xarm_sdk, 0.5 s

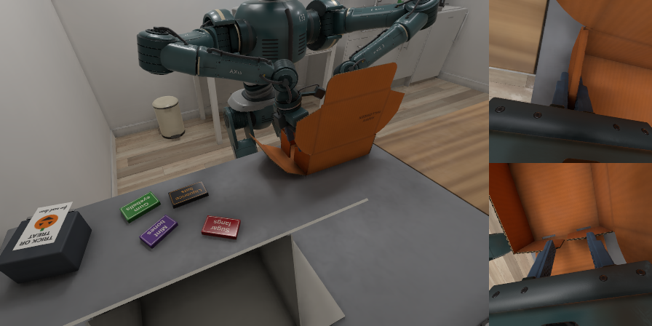R 416 -134 83, 4 24 -97, 100 -4 3, 51. L 429 106 38, 53 -1 -85, -3 -100 0, 9. Base. Camera 903 -503 489, -72 30 -63, 42 91 -5
right.set_servo_cartesian([416.1, -133.8, 83.0, 178.4, -14.1, 88.2])
right.set_gripper_position(394)
left.set_servo_cartesian([428.6, 105.6, 37.7, -179.8, -32.3, -1.9])
left.set_gripper_position(68)
base.move(0.0, 0.0, 0.0)

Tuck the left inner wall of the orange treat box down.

right.set_servo_cartesian([414.9, -134.1, 77.3, 179.5, -13.8, 87.9])
right.set_gripper_position(399)
left.set_servo_cartesian([428.9, 106.0, 14.0, -179.6, -32.1, -1.9])
left.set_gripper_position(49)
base.move(0.0, 0.1, 0.0)
